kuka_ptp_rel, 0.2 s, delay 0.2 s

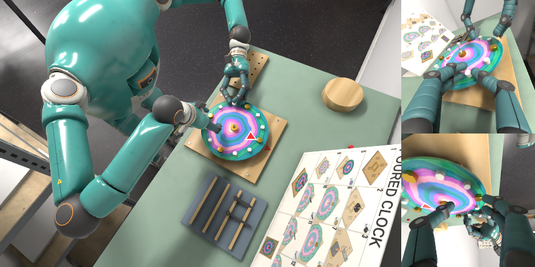R joints 95 70 -53 130 -91 68 103, 432 -58 930, 18 48 -86, -94 34 0, 50, tips 0 -34 146, 12 33 147, -12 33 146. L joints 50 68 -31 126 -84 26 -146, 464 50 908, 30 -91 -28, -89 -16 -43, 9, tips 0 14 145, 12 -10 145, -12 -16 147. Torso joints 387. Base. Camera 625 -363 1594, -27 33 -90, 89 45 -10

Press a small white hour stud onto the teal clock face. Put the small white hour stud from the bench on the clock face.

R: GRIP(50.0)
L: PTP_REL {A1 0.12, A2 -0.01, A3 0.02, A4 -0.05, A5 0.04, A6 0.07, A7 0.06}
L: GRIP(26.1)
L: SET_thumb({thumb_x 0.0, thumb_y 0.7, thumb_z 1.2})
L: SET_index({index_x 0.0, index_y -0.5, index_z 1.0})
